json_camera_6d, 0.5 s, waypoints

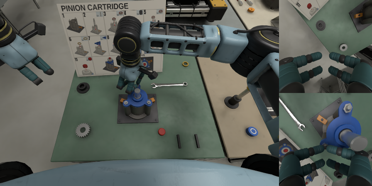R -26 -33 526, 0 49 87, -50 75 -42, 3, tips 19 -10 109, 19 10 109, -19 9 109, -19 -9 109. L -295 -50 406, 0 50 87, 81 50 -29, 14, tips 19 15 109, 19 -15 109, -19 -14 109, -19 14 109. Base. Camera 545, 0 -49 -87
{"right": {"position": [-0.026, -0.033, 0.526], "rotation": [0.864, 0.438, -0.247, -0.503, 0.754, -0.423], "gripper": 0.003, "thumb": [0.019, -0.010, 0.109], "index": [0.019, 0.010, 0.109], "middle": [-0.019, 0.009, 0.109], "ring": [-0.019, -0.009, 0.109]}, "left": {"position": [-0.295, -0.050, 0.406], "rotation": [0.580, -0.708, 0.404, 0.815, 0.503, -0.288], "gripper": 0.014, "thumb": [0.019, 0.015, 0.109], "index": [0.019, -0.015, 0.109], "middle": [-0.019, -0.014, 0.109], "ring": [-0.019, 0.014, 0.109]}, "base": [0.000, 0.000, 0.000]}

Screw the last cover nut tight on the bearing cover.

{"right": {"position": [-0.020, -0.037, 0.529], "rotation": [0.560, 0.721, -0.407, -0.828, 0.486, -0.279], "gripper": 0.000, "thumb": [0.019, 0.001, 0.100], "index": [0.019, -0.006, 0.096], "middle": [-0.019, -0.006, 0.096], "ring": [-0.019, 0.006, 0.096]}, "left": {"position": [-0.295, -0.050, 0.406], "rotation": [0.580, -0.707, 0.404, 0.815, 0.504, -0.287], "gripper": 0.014, "thumb": [0.019, 0.015, 0.109], "index": [0.019, -0.015, 0.109], "middle": [-0.019, -0.014, 0.108], "ring": [-0.019, 0.014, 0.108]}, "base": [0.000, 0.000, 0.000]}
